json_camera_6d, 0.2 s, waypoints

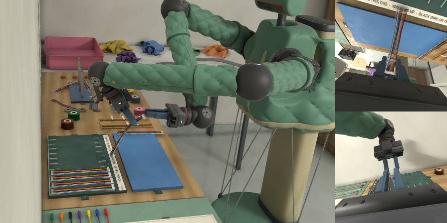R -67 6 1509, -95 -7 -31, -26 -38 88, 16. L -125 32 1503, 47 75 46, -26 -38 89, 26. Base. Camera 1545, 9 -92 -37
{"right": {"position": [-0.067, 0.006, 1.509], "rotation": [0.184, -0.920, -0.345, -0.264, -0.384, 0.885], "gripper": 0.016}, "left": {"position": [-0.125, 0.032, 1.503], "rotation": [-0.843, 0.538, -0.019, -0.263, -0.380, 0.887], "gripper": 0.026}, "base": [0.000, 0.000, 0.000]}

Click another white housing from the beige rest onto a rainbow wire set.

{"right": {"position": [-0.072, 0.009, 1.509], "rotation": [0.184, -0.920, -0.345, -0.264, -0.384, 0.885], "gripper": 0.016}, "left": {"position": [-0.125, 0.032, 1.503], "rotation": [-0.842, 0.539, -0.018, -0.263, -0.381, 0.887], "gripper": 0.000}, "base": [0.000, 0.000, 0.000]}
